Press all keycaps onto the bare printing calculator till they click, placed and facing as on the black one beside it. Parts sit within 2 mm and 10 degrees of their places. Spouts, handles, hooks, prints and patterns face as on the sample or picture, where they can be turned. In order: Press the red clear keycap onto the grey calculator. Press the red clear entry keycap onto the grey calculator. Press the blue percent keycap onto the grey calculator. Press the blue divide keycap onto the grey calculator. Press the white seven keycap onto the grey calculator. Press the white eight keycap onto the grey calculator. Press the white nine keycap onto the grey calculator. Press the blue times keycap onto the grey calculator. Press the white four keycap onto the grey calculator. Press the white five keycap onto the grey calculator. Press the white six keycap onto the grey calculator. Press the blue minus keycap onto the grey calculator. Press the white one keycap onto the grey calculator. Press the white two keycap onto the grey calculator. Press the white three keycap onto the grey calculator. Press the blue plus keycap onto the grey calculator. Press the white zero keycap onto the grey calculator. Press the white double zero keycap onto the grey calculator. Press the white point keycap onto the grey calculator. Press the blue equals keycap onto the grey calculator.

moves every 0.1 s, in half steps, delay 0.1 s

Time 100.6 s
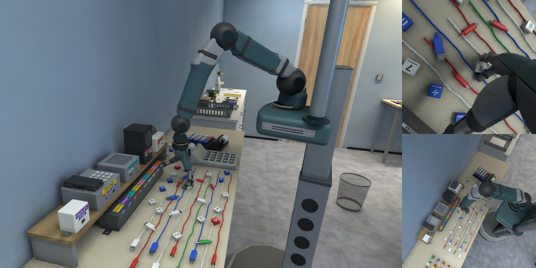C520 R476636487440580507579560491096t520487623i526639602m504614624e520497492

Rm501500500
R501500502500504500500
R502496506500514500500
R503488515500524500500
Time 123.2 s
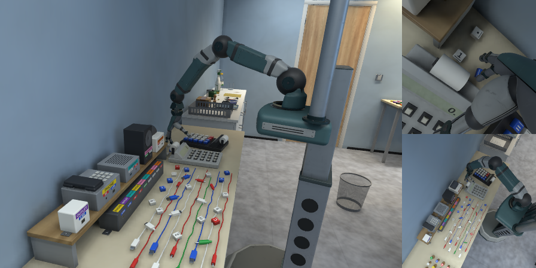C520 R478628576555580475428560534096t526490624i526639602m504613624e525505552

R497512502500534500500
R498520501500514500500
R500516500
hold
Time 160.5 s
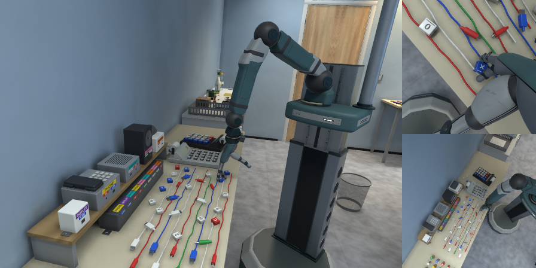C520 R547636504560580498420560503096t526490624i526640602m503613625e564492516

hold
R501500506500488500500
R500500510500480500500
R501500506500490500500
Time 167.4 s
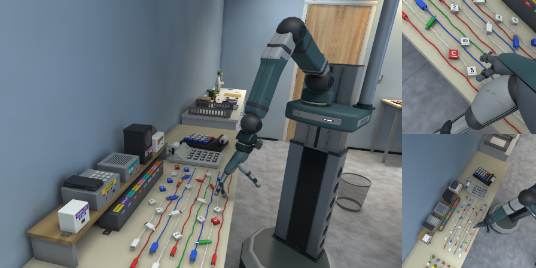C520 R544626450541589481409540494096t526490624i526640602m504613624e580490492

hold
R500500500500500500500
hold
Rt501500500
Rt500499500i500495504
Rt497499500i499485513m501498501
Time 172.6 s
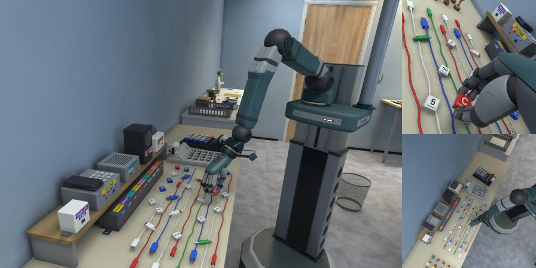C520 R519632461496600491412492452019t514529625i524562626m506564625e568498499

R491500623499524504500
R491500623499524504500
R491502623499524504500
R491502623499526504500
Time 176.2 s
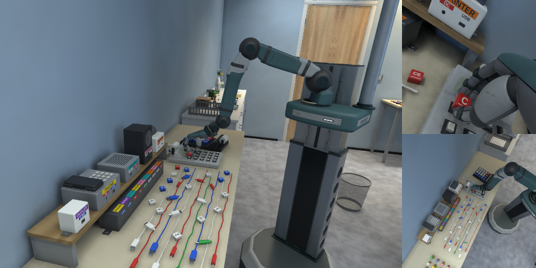C520 R492637551477597488407481531018t514529625i524562626m506564625e554507549

R500506500
hold
R500502500
hold
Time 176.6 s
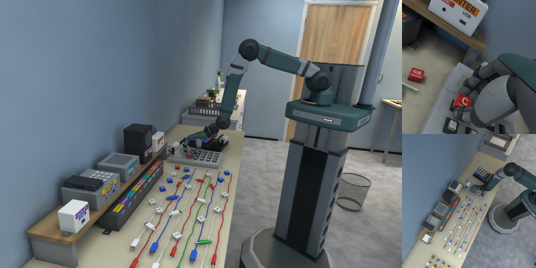C520 R492637551476596488407481531018t514529625i523562626m506564625e554508549

hold
R501500498499500502500t501508498i500495498m500498499
R503500500499500504500t500503500i500498500m500499500
R503500500501500506500t500499500i500501500m500501500
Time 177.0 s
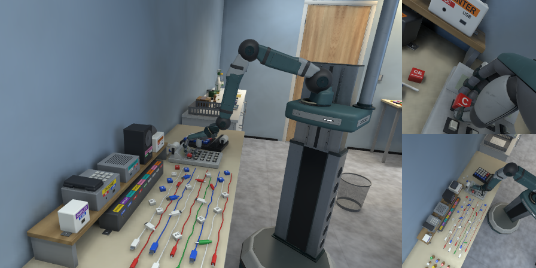C520 R492638551475596488407480531019t514529625i524562626m506564625e554508549

R502498501501500506500t500497500i499503500m500503500
R500496500t500495500i499505500m500505500
R501494498501498498500t501492499i500511499m500509500
R505492496506494489500t501494500i500508500m500506501
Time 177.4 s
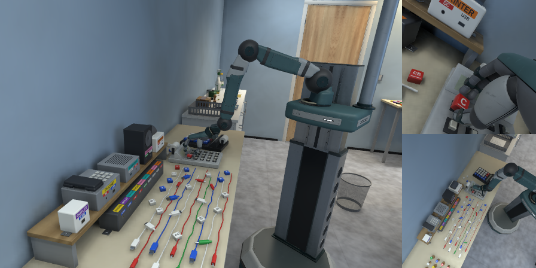C520 R492637551473596489407478530030t514524625i523567626m506569625e554508549

R514490495513486480500t501497500i501505500
R520490493518478469500t501499500
R522490491519474464500
R515498494512480474500
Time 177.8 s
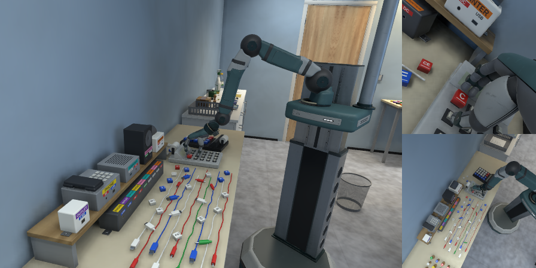C520 R497635550494600498401495515037t515521624i524573626m506573626e557501547

R507510498505490486500
R500522500
R503532500
R504536501
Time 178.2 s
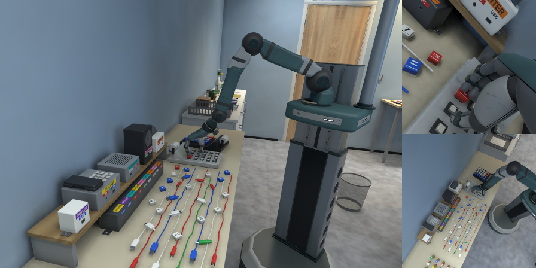C520 R497636549498600500401498511034t515521624i524571625m506570625e556502547

R506536499
Ri500503501m501504501
R508532499i500504502m501505502
R508520499i501505502
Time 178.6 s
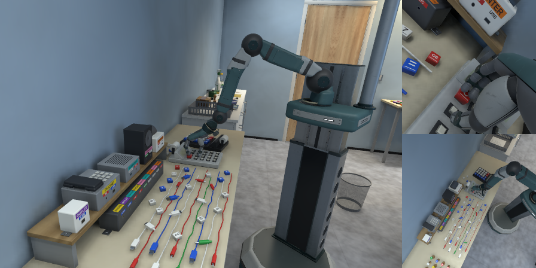C520 R497637550496600500401496511033t515521624i523570624m506570624e556502547

R508504499i501505502m501506502
R504496498m501505502
R502490497i501503501
R501488498
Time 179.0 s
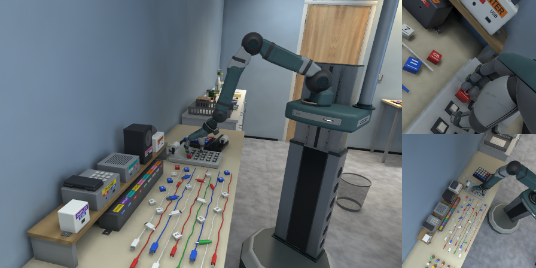C520 R498635549500600500401500511039t515521624i524574626m507575626e557500547

Ri500499499m499498499
Ri500497499m499497499
hold
R500498497t500494500i500505500m500505500
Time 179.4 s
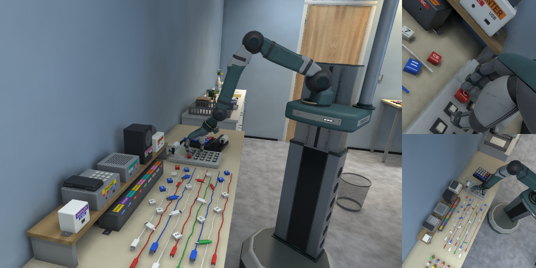C520 R498634549500600500401500511037t515521624i524573625m506573625e557499547

R503480490500498500500m500505500
R503462475500494500500
R510450443502488501500
R517452410500482503500
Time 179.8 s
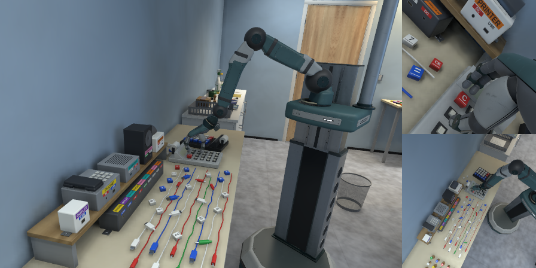C520 R499627543500600500400500506047t515516624i524578625m506578625e560493543

R519470390500478503500
R521492384499476502500
R520502385499476502500
R519500394499478502500
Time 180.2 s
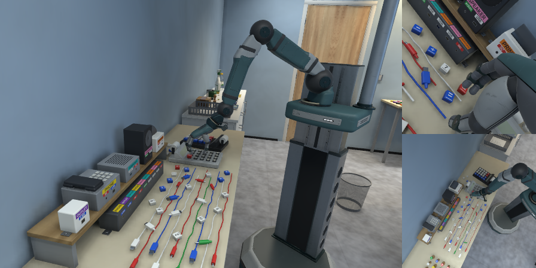C520 R503624520498600500401498489048t515515624i524578625m506578625e563489531

R514500424499484502500
R509500454499490502500
R505500479
R502500491
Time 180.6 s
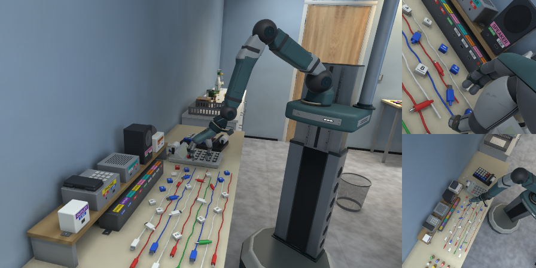C520 R505624509497600499402497480048t515515624i524578625m506578625e564489525

hold
hold
B500500499
B502500492
B505500479
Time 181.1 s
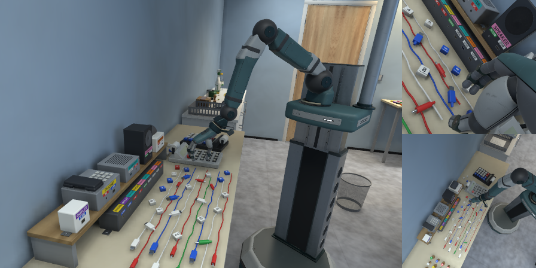C520 R505624509497600499402497481048t515515624i524578625m506578625e563489525

R499500502 B508500462
B511499448
R499500502 B513499437
R499502502 B515499431
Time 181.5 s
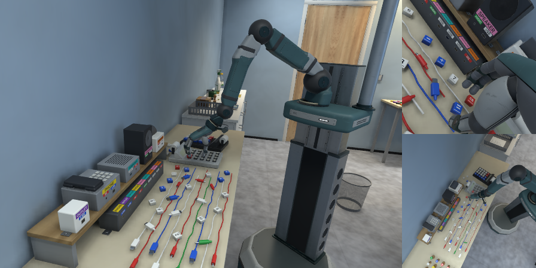C520 R498624524497600500400497493048t515515624i524578625m506578625e558489534

B516499428
R499500502 B516499428
B515499431
B513499438
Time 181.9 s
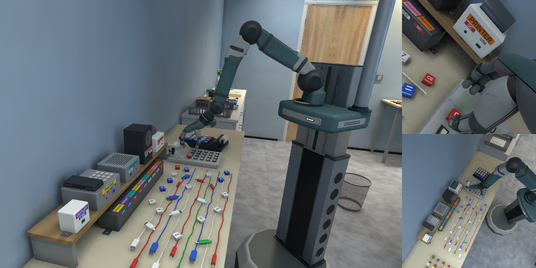C520 R491624552497600501401497514048t515515624i524578625m506578625e551489549

B511499450
R500500498 B508500464
B505500479
hold
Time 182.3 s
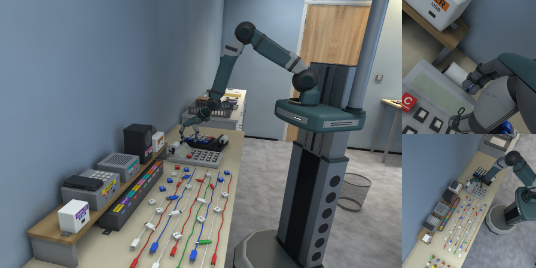C520 R489624570497600501404497527048t515515624i524578625m506578625e549489557

R502498498
hold
R500500500
hold
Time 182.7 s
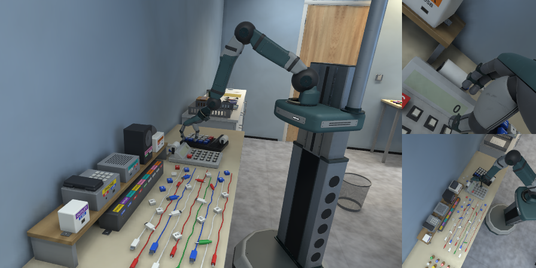C520 R489624570497600501404497528048t515515624i524578625m506578625e549489557

hold
hold
R497500491500498500500
R493500479500496500500
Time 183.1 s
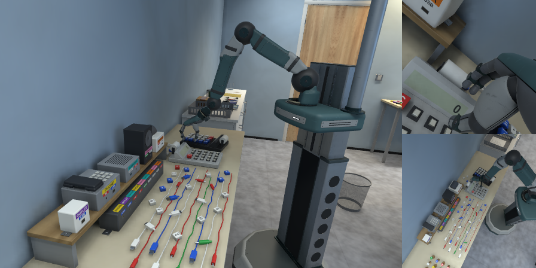C520 R489624570497600501404497527048t515515624i524578625m506578625e549489557

R488500451500490500500
R480500424500484500500
R473504404500478500500
R470514396500476500500
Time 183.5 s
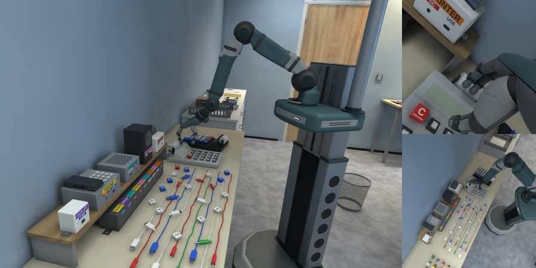C520 R485624555497600501401497516048t515515624i524578625m506578625e547490549

R471536392500478500500
R472556396500478500500
R477570415500482500500
R484568439500488502500
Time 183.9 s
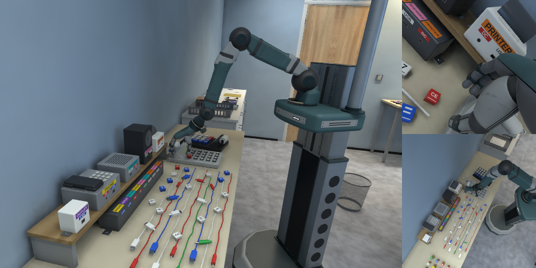C520 R479635535497600501400497501048t515515624i524578625m506578625e540500538

R493550467
R498528486
hold
R500502498500500500500
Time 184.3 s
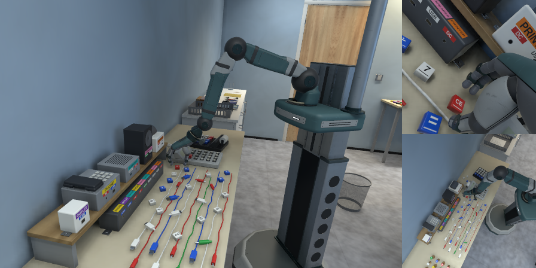C520 R478642531496600500400496498048t515515624i524578625m506578625e537507536

hold
hold
R500508502t500505500i500495500m500495500
R498516502
R498520502t500505500i500495500m500495500
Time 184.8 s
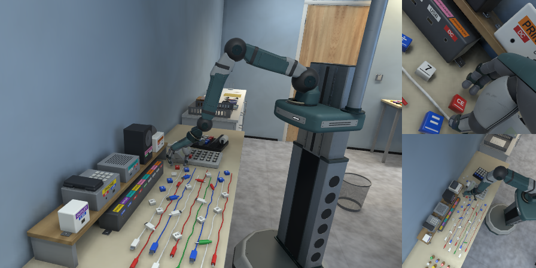C520 R478644531497600500400497498041t515518624i524575625m506575625e537509536

R498516502t500504500i500495500m500495500
R500510502t500504500i500495500m500495500
R498504500t500504500i500495500m500495500
R498500500t500504500i500495500m500495500
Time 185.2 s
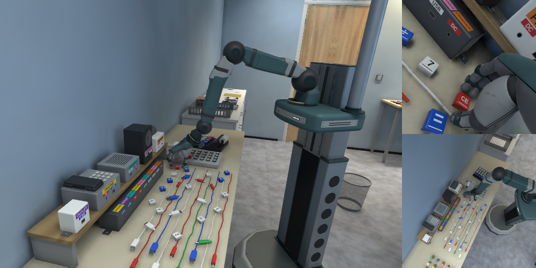C520 R478646531496600500400496498031t515523624i524569625m506569625e536511536

R498500500t500504500i500495500m500495500
Rt500504500i500495500m500495500
Rt500504500i500494500m500495500
Rt500504500i500494500m500494500
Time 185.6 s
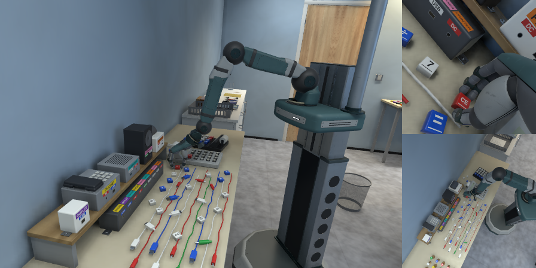C520 R477646531496600500400496498021t515527624i524563626m506563626e536511536

Rt499500500i500494500m500499500
Rt500504499i499499499m500498499
R500500500t501509498i499498499m500497498
Rt501512497i499498498m500496498
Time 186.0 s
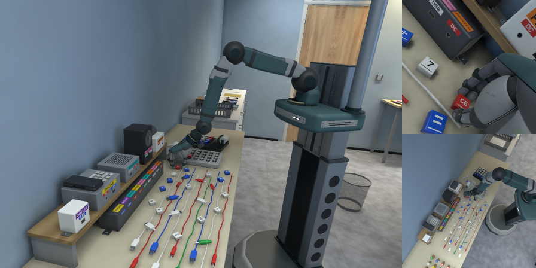C520 R477646531496600500400496498020t515527625i524561626m506562626e536511536

hold
Ri499495498m500495498
Ri499494499
hold
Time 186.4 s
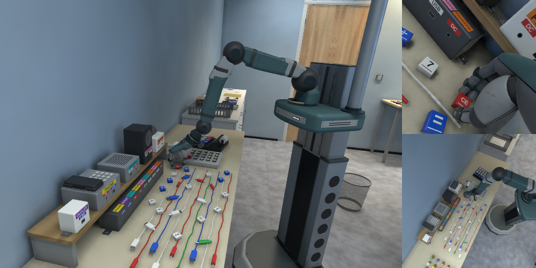C520 R477646531496600500400496498019t515528624i524562625m507562625e536511536

R500498500
R500490500
R503476505500502500500
R513444522499506504500
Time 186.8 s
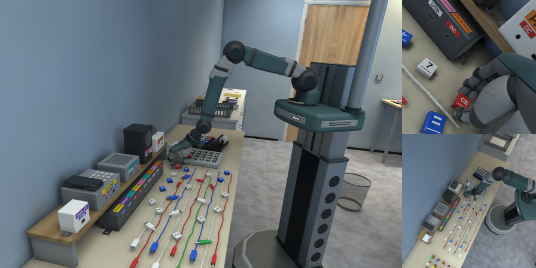C520 R478644531496600500400496499019t515528624i524561626m507562625e537509536

R526416543501510508500
R542402569500514512500
R555408588502518514500
R556450592501520516500
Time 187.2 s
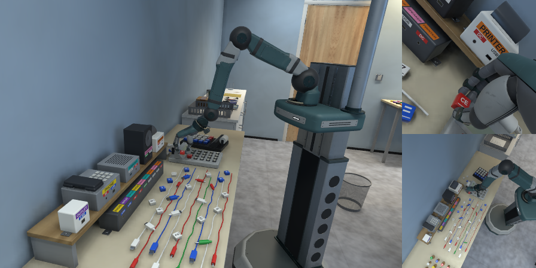C520 R485625544488599501401488509019t515528624i524561626m507562625e545491543

R551498585502520514500
R535542560502514511500
R521564536501508504500
R510556516502504502500
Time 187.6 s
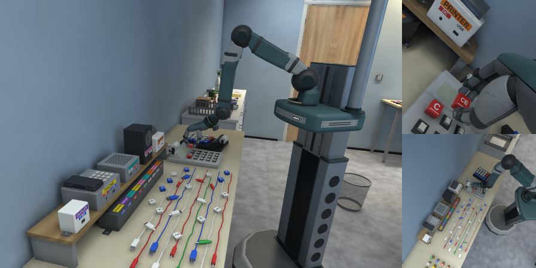C520 R493630557480598503404480519019t515528624i524561626m507562625e543497551

R503534507
R502516502
hold
hold
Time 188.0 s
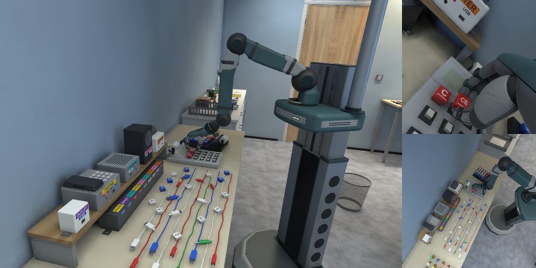C520 R493635558479598504404479519019t515528624i524561626m507562625e541502552

hold
R499502504496506501500
R499504508490510500500
R499508506492508501500
R501512504
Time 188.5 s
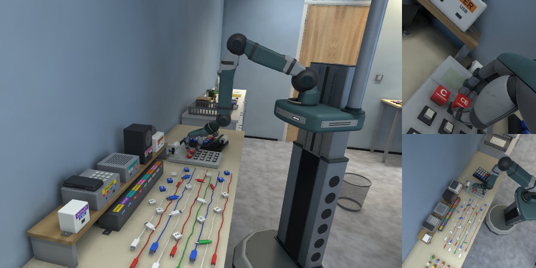C520 R493635559479598501405479525019t515528624i524561626m507562625e541503553

R502512502
R500506500
R500502500500500500500
hold
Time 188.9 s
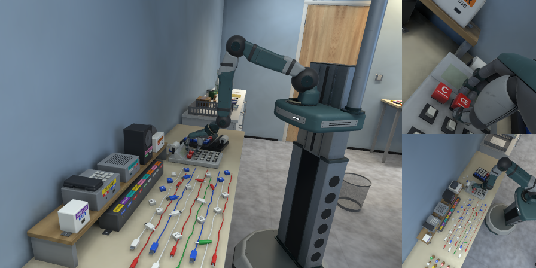C520 R493637559479598501405479525019t515528624i524561626m507562625e540504554

hold
R500500500500500502500t501505499i500497499m500497499
R500500500501500504500t501500500i500499500m500499500
R502500500501500506500t500498500i500502500m500502500
R502500498501500504500t500496500i500505500m500505500
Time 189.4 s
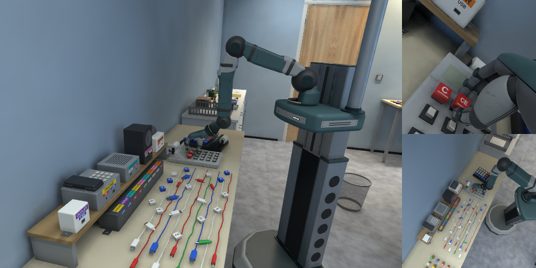C520 R493638559476597501406477525021t516526624i524562626m507562626e540505554

R502498500t500492500i500512500m500511500
R502494500i500510500
R507490497499498492500t500497500m500506500
R515490496499496480500t499498500i500501500
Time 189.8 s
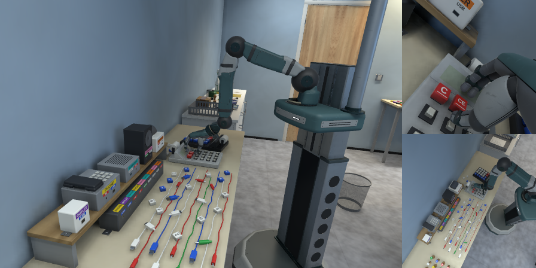C520 R494636559478597501406478525036t516522624i524573626m507573626e540504553

R521490495499494469500
R521490493499492465500t499500500
R515498494500494476500t500501500
R507510497500498488500
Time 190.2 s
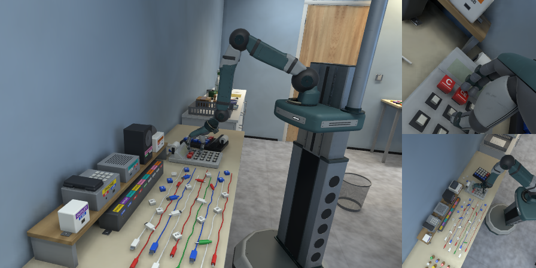C520 R499635558498600500402498520037t515521624i524572626m507573626e544496552

R502522500
R502532500i500501500
R504536501m499501500
R506536501m499502501
